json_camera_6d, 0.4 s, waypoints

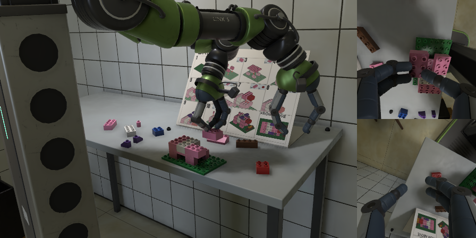R 268 17 753, 6 95 31, -99 1 16, 33, tips 0 -26 146, 12 24 147, -12 24 147. L 89 30 898, 5 95 30, -71 25 -66, 14, tips 0 16 129, 12 -16 131, -12 -15 130. Base. Camera 1138, -6 -95 -31
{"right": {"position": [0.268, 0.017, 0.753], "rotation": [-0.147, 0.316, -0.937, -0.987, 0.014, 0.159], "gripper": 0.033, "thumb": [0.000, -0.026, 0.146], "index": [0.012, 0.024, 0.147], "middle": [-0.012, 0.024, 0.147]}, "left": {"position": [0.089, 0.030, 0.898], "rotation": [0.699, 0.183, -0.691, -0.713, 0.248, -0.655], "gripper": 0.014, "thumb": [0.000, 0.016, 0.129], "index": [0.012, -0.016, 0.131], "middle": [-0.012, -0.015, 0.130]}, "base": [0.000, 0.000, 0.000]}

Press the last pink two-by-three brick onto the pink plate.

{"right": {"position": [0.268, 0.018, 0.753], "rotation": [-0.147, 0.316, -0.937, -0.987, 0.015, 0.160], "gripper": 0.033, "thumb": [0.000, -0.026, 0.146], "index": [0.012, 0.024, 0.147], "middle": [-0.012, 0.025, 0.147]}, "left": {"position": [0.069, 0.055, 0.898], "rotation": [0.692, 0.194, -0.696, -0.721, 0.247, -0.648], "gripper": 0.000, "thumb": [0.000, 0.008, 0.124], "index": [0.012, -0.008, 0.127], "middle": [-0.012, -0.009, 0.127]}, "base": [0.000, 0.000, 0.000]}
